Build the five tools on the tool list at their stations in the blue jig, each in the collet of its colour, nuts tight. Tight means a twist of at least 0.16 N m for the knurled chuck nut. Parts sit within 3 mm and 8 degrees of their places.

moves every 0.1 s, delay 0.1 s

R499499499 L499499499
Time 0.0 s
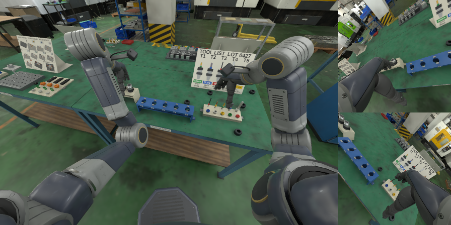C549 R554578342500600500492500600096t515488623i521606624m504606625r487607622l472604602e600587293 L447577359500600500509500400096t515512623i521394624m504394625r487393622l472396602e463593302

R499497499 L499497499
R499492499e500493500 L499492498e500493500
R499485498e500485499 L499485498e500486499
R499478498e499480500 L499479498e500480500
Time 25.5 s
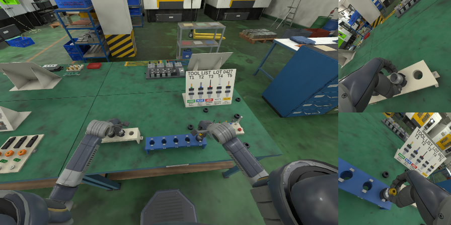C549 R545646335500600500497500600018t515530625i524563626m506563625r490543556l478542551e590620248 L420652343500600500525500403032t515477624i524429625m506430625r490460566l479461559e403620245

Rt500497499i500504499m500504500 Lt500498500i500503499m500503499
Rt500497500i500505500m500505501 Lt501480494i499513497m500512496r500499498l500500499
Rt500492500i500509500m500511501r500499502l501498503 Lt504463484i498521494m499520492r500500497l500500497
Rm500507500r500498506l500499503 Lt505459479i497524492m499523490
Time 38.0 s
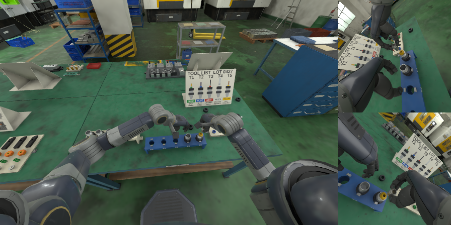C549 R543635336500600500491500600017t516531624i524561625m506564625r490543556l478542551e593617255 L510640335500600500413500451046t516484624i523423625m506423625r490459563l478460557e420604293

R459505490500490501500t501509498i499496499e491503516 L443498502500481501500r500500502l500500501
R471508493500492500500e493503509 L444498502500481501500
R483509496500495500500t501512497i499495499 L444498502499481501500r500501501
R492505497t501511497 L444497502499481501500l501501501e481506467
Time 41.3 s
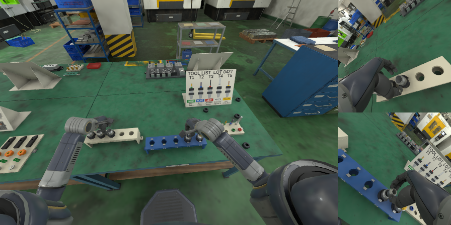C549 R527641333500600500477500597017t516530624i524561625m506564625r490543556l478542551e589620260 L405645342500600500526500403041t516481624i523425625m506424625r490460566l479461559e399617242

R500510499 L500514499t499505501i500499500m500499501r500500501l500500501e504503496
R500508499 L500509499e503502497
R500504499t500509498i499496499m501496499 L500505499t499509501i500497501e501501498
Lt500504501
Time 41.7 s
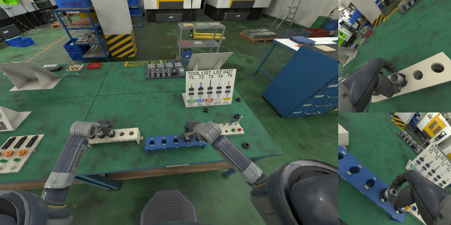C549 R526646333500600500477500597017t516530624i524561625m506564625r490543556l478542551e588620258 L404652342500600500526500403035t515477624i523427625m506427625r490460565l479461560e401619241

L501499499t500501500
Rt501508498
Rt501507498m500497499
hold
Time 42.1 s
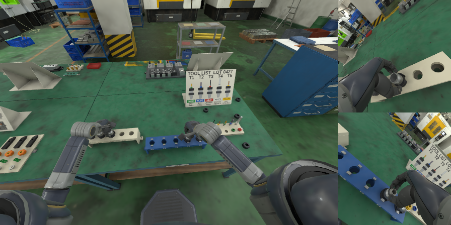C549 R526646333500600500477500597017t515530624i524561625m507564625r490543556l478542551e588620257 L405652342500600500526500403040t515481624i524426626m506426625r490460566l479461560e401619241

Rt501506498i499497499 L500499499
L499499499
Rt501507498
Rt500509498i499496499
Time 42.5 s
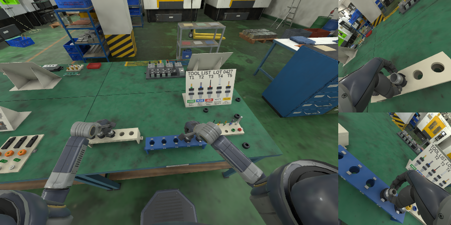C549 R526646333500600500477500597018t516530624i524561625m507564625r490543556l478542551e588620257 L404652342500600500526500403040t515481624i523426626m506426625r490460566l479461560e401619241

Rt500510498m500496499
Rt501510497i499495498
Rt500505499i499497499m500498499 Lt500492500i500509500m500508500
Rt500499500i500501500m500499500 Lt500496500i500503500m500502500
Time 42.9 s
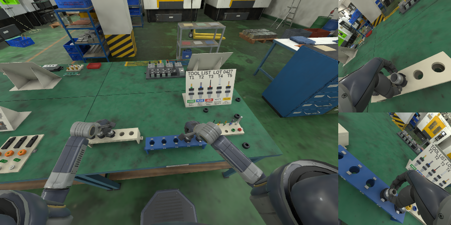C549 R526646333500600500477500597017t516530624i524561625m507564625r490543556l478542551e588620257 L404652342500600500526500403040t515481624i523426626m506426625r490460566l479461560e401619241

Rt500498500i500502500m500502500 Lt501481496i499510498m500508498r500500498l500500498
Rt500497500i500503500m500503500 Lt500497500i500501499m500505500r499500500l501500500
Rt500497500i500504500m500505500 Lt500502501i500501500m500504501r500500501
R501500499t500493500i500510500m500509500r500499502l500499501 Lt501494499i500505499m500502500r500500501
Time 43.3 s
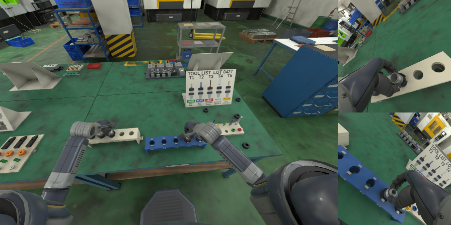C549 R526646333500600500477500597021t516528624i524563625m506565625r490543556l478542551e588620257 L404652342500600500526500403026t515472623i523431625m506432624r490460565l479461559e401619241

Rr500500504l501497503 Lt503475492i498514497m500509496r500499498l500500498
Rr500499504l501498505 Lt503472490i498515496m500512494r500500497
Rm500501501r500498506l500499503 Li498515496r500500497l501500497
Ri500501500r500498505l500500502 Lt502473489i498516495m499512495r500500497l501500497
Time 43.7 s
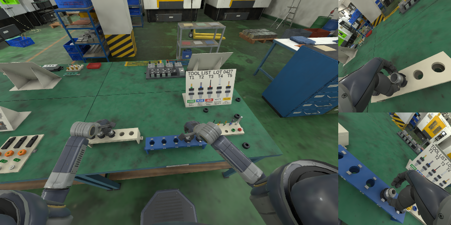C549 R527646333500600500477500597037t515521624i524572625m507573625r490543559l479539554e589620257 L404652342500600500526500403023t516471624i524432625m506433625r490459564l479461558e401619241

R500496499r500500503l500500502 L501495499t502474490r500500497
R500489499r500500502 L501488499t502475490i498515495r500500497l500500498
R511486501500502499500r500500502 L500479499r500500497l500500498
R528487505501506499500l500500502 L500472499t503473489i498516495l500500498
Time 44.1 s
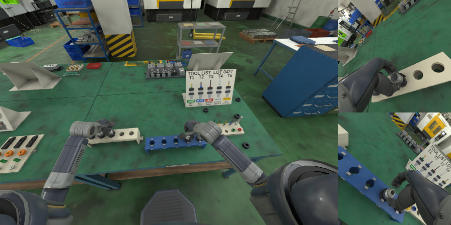C549 R527644333500600500477500597038t515521624i524573625m507573626r490541564l478539557e588620258 L404650342500600500526500403023t515471624i524432625m505433625r490460561l479461555e400618241

R543490509501510500500 L501464499t504468487i497521494m500517494r500499497l500499498
R552494512500513501500 L502460498t504467486i497521493m500517493l500499498e483486512
R555500513500514500500l501500501 L514463498501504500500t504468487m500516494e485486512
R555505513500514500500 L535472496500511500500t503470488i497518494m501514494r499499499l500499499e491491513
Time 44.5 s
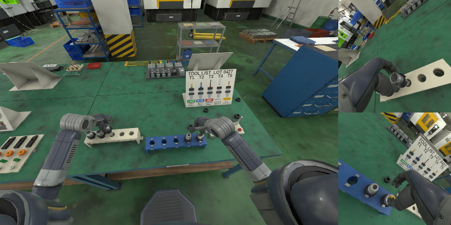C549 R543640337500600500492500600038t515521624i524573625m507573626r490541566l478539559e592618254 L404636342500600500526500403022t515471624i524433626m505434625r490459558l479460553e395614245

R555508513500514500500 L551481495500518500500t503473490i497517495m501512495l500499499e496495514
R555509513500514500500 L557487494500523500500t502475491i498515495m501511495r500499499e498496514
R555509513500515500500 L558491493500525500500t502477492i498515496m500510496r500499499l500499499e499495516
R554508512500515500500 L558493493500525500500t502478493i498514496r500498499e500495519
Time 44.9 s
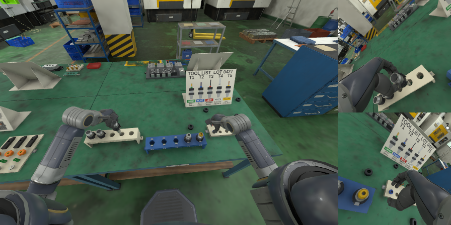C549 R568643344500600500513500599038t515521624i524573625m507573626r490541566l479539559e595616249 L424628340500600500501500400023t515471624i524433626m506434625r490458557l478459551e393611250

R554508512501514499500 L558494494500525500500t503479493i497513496e501496523
R554509513501514499500 L558495494500525500500t503479494m499509497e503494527
R553509513500514499500 L558496493500525499500t503480494i498512496e505493529
R554508513500514499500 L557496493500524499500m500508497e508492531
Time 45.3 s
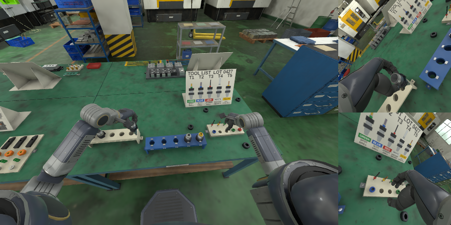C549 R592647350500600500535500594038t515521624i524573625m507573626r490541566l479539559e597614249 L450626337499600500462500407023t515472624i524433626m506434625r490457556l478458551e394609261

R554508513501515500500 L557497494500524500500t503479493e510492534
R553508512501515500500 L558498494500525499500e515491536
R546512510501514499500 L557499493500525499500t502478493m500509497e519490536
R533518508501514499500 L557500493501525499500t503477492i497514496e523490535
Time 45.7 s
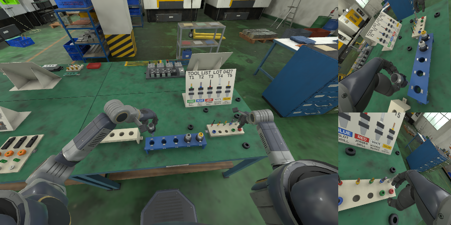C549 R616651356499600500555501583038t515521624i524573625m507573626r490541566l479539559e601610255 L476626335500600500430500428023t515472624i525433625m506434625r490457556l478458551e399605276

R519521504500512499500 L553502494501525499500t503476492m500510496e526490533
R507520501500509499500 L546504495500524499500e526490529
R499515499501505499500 L536505495500521499500e522493521
R497506498 L523507496500515499500e517497512
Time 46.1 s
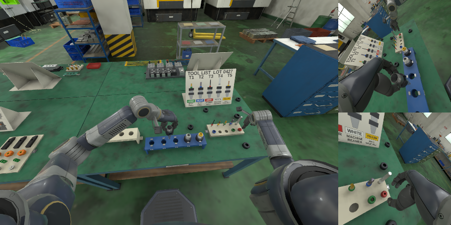C549 R627660358500600500569500572038t515521624i524573625m507573626r490541566l479539559e600610260 L500627332499600500408499460023t515472624i524433626m506434625r490457556l478458551e409600290

L512506498501508499500e509500505
R498498498500500500500 Lt503477493i498514496m499509497
hold
hold
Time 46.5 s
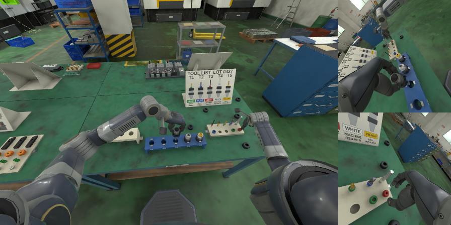C549 R626662358500600500570500571038t515521624i524573625m507573626r490541566l479539559e599611260 L507631331500600501403500475023t515472624i524433626m506434625r490457556l478458551e414599294

L499498499t502479493
hold
Lt502481494i498513496m500508497
R499498499 L498498498
R498498499
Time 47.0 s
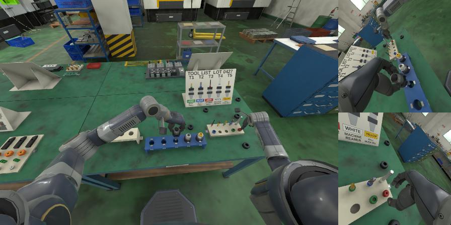C549 R626662358500600500570500571038t515521624i524573625m507573626r490541566l479539559e599611260 L507631331500600501403500474023t515472624i524433626m506434625r490457556l478458551e414600293

Li498512496m501507497
hold
hold
R499508499t500502500i500498500m500498500 L500507499499499500500
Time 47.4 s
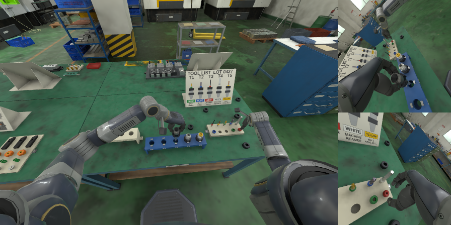C549 R626662358500600500570500571038t515521624i524573625m507573626r490541566l479539559e599611260 L507631331500600501403500474023t515472624i524433625m507434625r490457556l478458551e414600293

R499516499t500512498i499494499m500494498r500500498l500500499 L500518499499497500500t502480493i498513496m499509497
R498519500t500504500i500498500m500497499r500499500l500500501 L500532499
R499518499500500500500t501513498i499493499m500493498r500500498l500500499 L499541499t503479493i497514496
R499514498t500495501i501501500m500501501r500500501l500500501 L498534498t503478493e501512489
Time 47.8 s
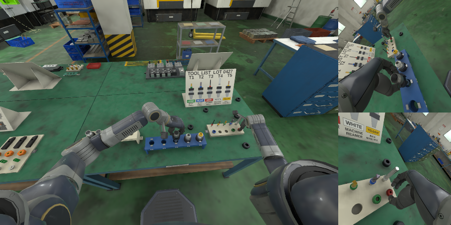C549 R626669358500600500570500571027t515528623i523570625m507569624r490540565l479539559e597612261 L507642332500600499404500472023t515472624i525433625m506434625r490457556l478458551e415604290

R499509498m500502501 L499520498t503477492i497515495m500510496e500506494
R499504499t499492501 L499510499e501503497
R499501499 L499510497e501503498
Lt503474490i498516495m500510496
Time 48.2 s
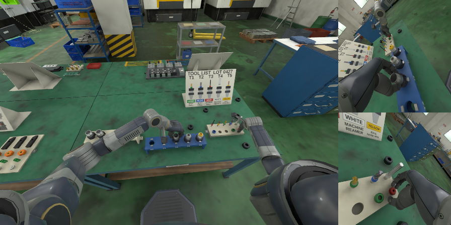C549 R626673359500600500570500571032t515524624i524570625m507570625r490541566l479539560e596613262 L507650332501600500404501471023t515472624i523433625m506435625r490457556l478458551e416608287

Lt504470489i498516495m500511496
Lt504468488i498517495m500512496
Lt504468487
Rt500504500i500497500m500496500 Lt504469488
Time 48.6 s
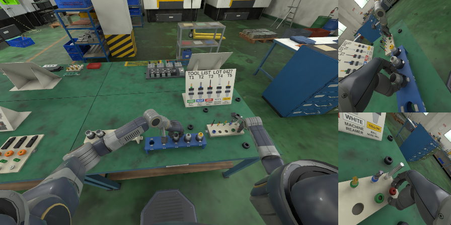C549 R626673359500600500570500571032t515523624i524570625m507570625r490541566l479539560e596613262 L508650333501600501404501471022t515472624i524434625m505435625r490457556l478458551e415608287

Rt500505500m500495500 Lt504470489
Ri500496500m500495500 Lt503472490m501512496
Rt500504500i500496500m500495500 Lt503473490i497516495m501511496
Rt500503500 Lt503474491m501510497
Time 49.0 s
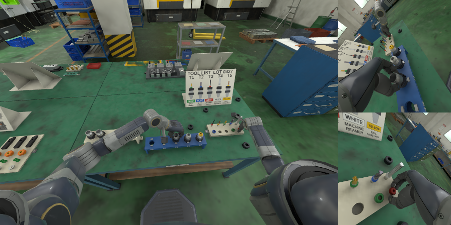C549 R626673359500600500570500571024t515528624i524567625m507566625r490541566l479539560e596613262 L508650333501600501404501471022t515472624i524434625m506434625r490457556l478458551e415608287

Rt500503500i500496500 Lt503475492i498515496
Rt500505499i499498500m500497499 Lm500509497
Rt501516495i498493498m499492496r500500498l500500498 Lt503476492
R499497499t503526490i498488496m499487494r500500497l501500497 L498507496499500501500i497514496
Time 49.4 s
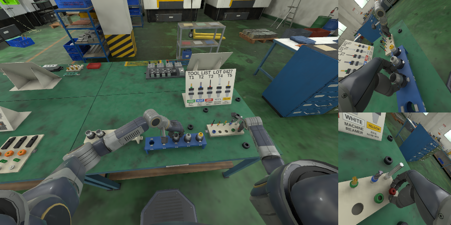C549 R626673359500600500570500571020t515530624i524565625m507564625r490541566l479539560e596613262 L508650333501600501404501471023t515472624i525434625m506434625r490457556l478458551e415608287

R499488499t502523491i498489496m499488495e505495500 L498506496499495501500t502477492
R499477499i498488496r500500497l501501497e508493499 L498505496499491501500
R498468499500496500500t502521493i498488496r500500497 L498504495499499501500t504476492m500510497
R496463497500492500500l500500498 L498504495499509501500t505475491i498515495
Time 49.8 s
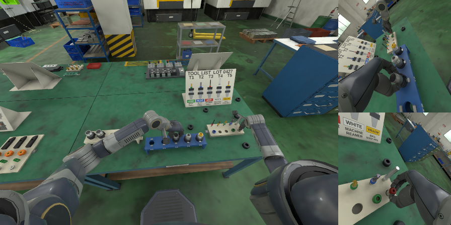C549 R626667358500600500570500572016t516532623i523564625m506562625r490540562l479540556e598612261 L507650332501600501407502464023t513471624i524433625m506433625r490457556l478458551e415609286

R485463492500489500500t501521492r500500497l500500498 L498505497500513501500m500511496
R473465487500487500500t501520493i499489497m500490496l500500498e505498484 L499505497500512501500
R467467484500487500500t500518494i499490497m500491497r500501497l500501498e505498483 L499504496499503501500
R467468484500487500500t500517495l500501498 L498505496499493501500t504473490i497516495
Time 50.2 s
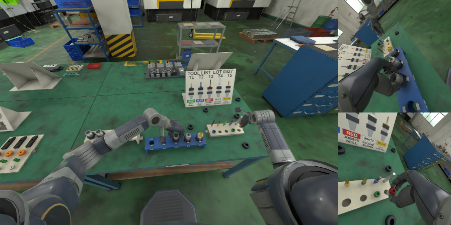C549 R617651355500600500556500583016t516532624i524564625m506562625r490540559l479540553e601610255 L507650332501600501402501479023t515472624i524434625m506434625r490457556l478458551e415607288

R470471486499486501500t500515495i498491497m500492497 L498506496499493501500
R475475488499487501500t500514496i498492498r499501498 L499507496
R481484491500490500500t500513496i499493498m500493497l500501499
R486493493500493500500 L498507497
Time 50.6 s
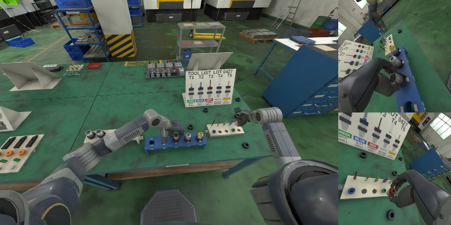C549 R606639349500600500539500592017t515531624i524564625m506562625r490542557l478541552e602609250 L508650333501600501404502471022t513472624i524434625m506434625r490457556l478458551e416608287

R491497496t500512496i499494498m500494497r500501499
hold
Rt500511497m500494498
Rt500514496i499493498r500501500
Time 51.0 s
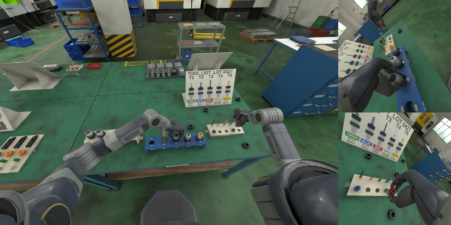C549 R603638348500600500535500594017t515531624i524564625m506562625r490543556l478542551e602609248 L507650333501600501404502471022t513471624i524434625m506434625r490457556l478458551e416608287

Rt500517494i499491497m500492497 L499506496t507474490
L499502497
Rm500491496 L499497498500500501500
Rt501516495i498491498 L499495496504500500500
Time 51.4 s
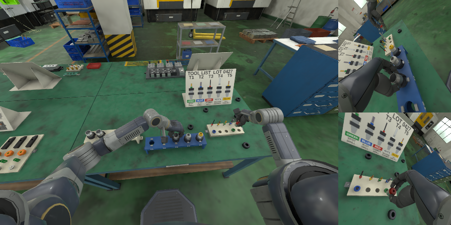C549 R603638348500600500535500594017t515531624i524564625m506562625r490543556l478542551e602609248 L507650333501600500404501472023t515472624i524434625m506434625r490457556l478458551e416608287

L498494494508500500500e493501494
L498494495506500499500
L499496497t502474491m500509497
Lt501475492
